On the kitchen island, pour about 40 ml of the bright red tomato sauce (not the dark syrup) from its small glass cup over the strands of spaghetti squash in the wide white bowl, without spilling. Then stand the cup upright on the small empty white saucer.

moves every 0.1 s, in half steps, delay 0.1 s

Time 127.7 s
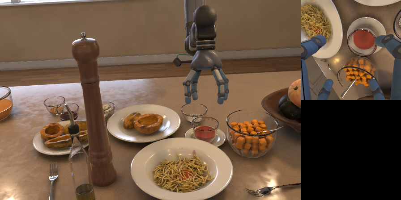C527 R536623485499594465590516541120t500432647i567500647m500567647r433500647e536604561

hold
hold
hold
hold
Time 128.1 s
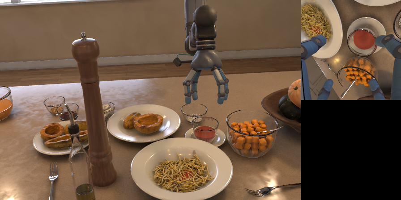C527 R536623485499594465590516541120t500432647i567500647m500567647r433500647e536604561

hold
hold
hold
hold
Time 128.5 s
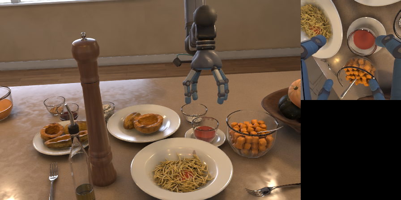C527 R536623485499594465590516541120t500432647i567500647m500567647r433500647e536604561

hold
hold
hold
hold
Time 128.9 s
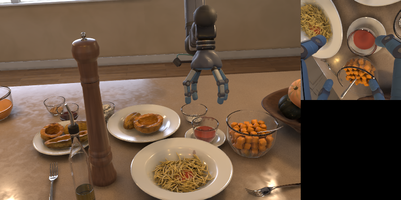C527 R536623485499594465590516541120t500432647i567500647m500567647r433500647e536604561

hold
hold
hold
hold
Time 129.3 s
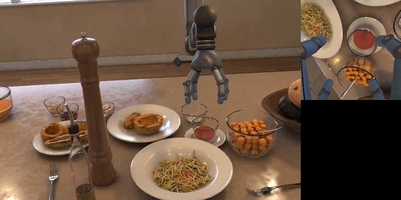C527 R536623485499594465590516541120t500432647i567500647m500567647r433500647e536604561

hold
hold
hold
hold
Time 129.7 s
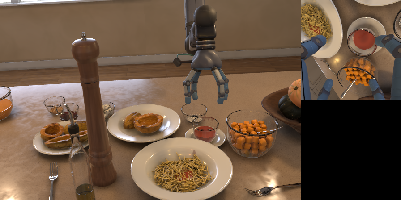C527 R536623485499594465590516541120t500432647i567500647m500567647r433500647e536604561

hold
hold
hold
hold
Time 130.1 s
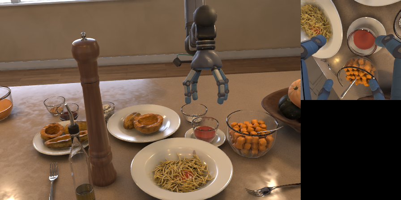C527 R536623485499594465590516541120t500432647i567500647m500567647r433500647e536604561

hold
hold
hold
hold
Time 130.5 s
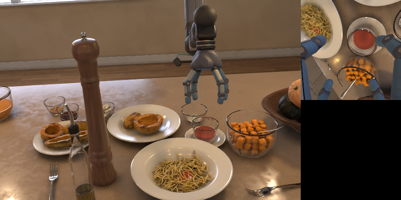C527 R536623485499594465590516541120t500432647i567500647m500567647r433500647e536604561

hold
hold
hold
hold
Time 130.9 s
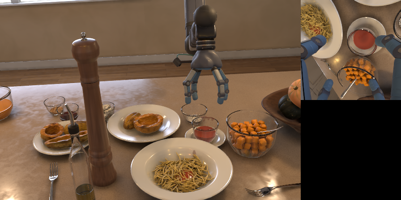C527 R536623485499594465590516541120t500432647i567500647m500567647r433500647e536604561

hold
hold
hold
hold
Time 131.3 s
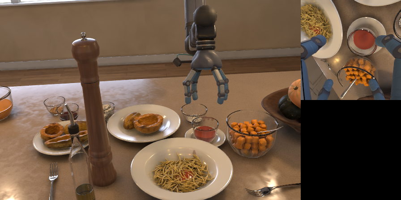C527 R536623485499594465590516541120t500432647i567500647m500567647r433500647e536604561

hold
hold
hold
hold
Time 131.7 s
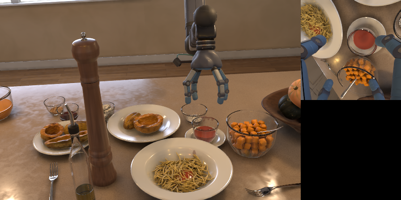C527 R536623485499594465590516541120t500432647i567500647m500567647r433500647e536604561

hold
hold
hold
hold
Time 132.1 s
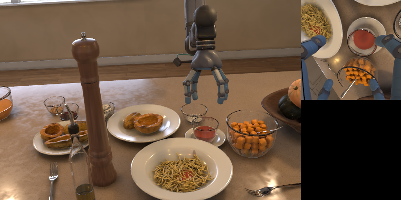C527 R536623485499594465590516541120t500432647i567500647m500567647r433500647e536604561

hold
hold
hold
hold
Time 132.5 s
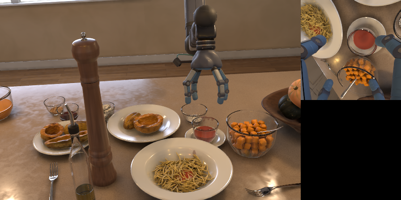C527 R536623485499594465590516541120t500432647i567500647m500567647r433500647e536604561

hold
hold
hold
hold
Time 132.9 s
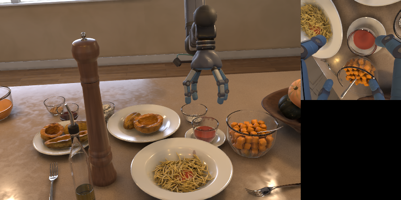C527 R536623485499594465590516541120t500432647i567500647m500567647r433500647e536604561

hold
hold
hold
hold
